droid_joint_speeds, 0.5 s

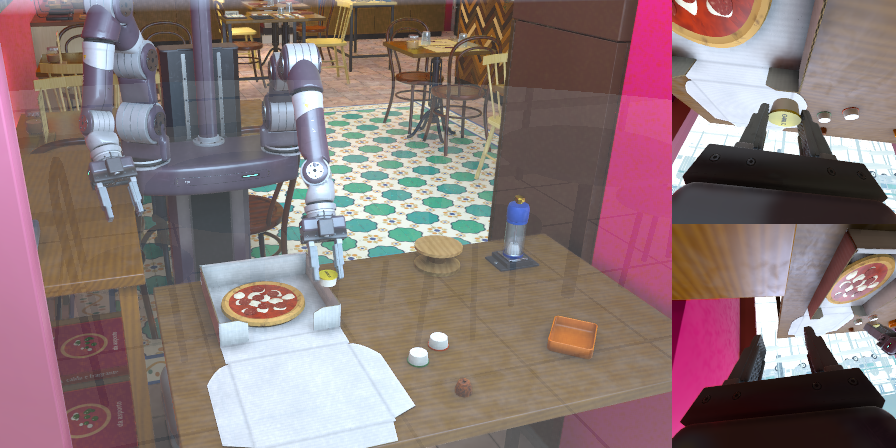R joints 35 0 19 145 -64 -33 21, 362 -266 1025, 65 14 -74, -21 98 1, 55. L joints -6 37 24 86 -106 0 105, 607 126 924, 54 -6 -84, 13 99 0, 42. Torso joints 725. Base. Camera 1843 -315 1610, -86 32 -40, 34 94 1

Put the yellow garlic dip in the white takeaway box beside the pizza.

[0.00, 0.00, 0.00, 0.00, 0.00, 0.00, 0.00, 0.41, -0.20, -0.14, 0.46, -0.26, 0.12, 0.19, 0.19, 0.57, 0.000, 0.000, 0.000, 0.000]
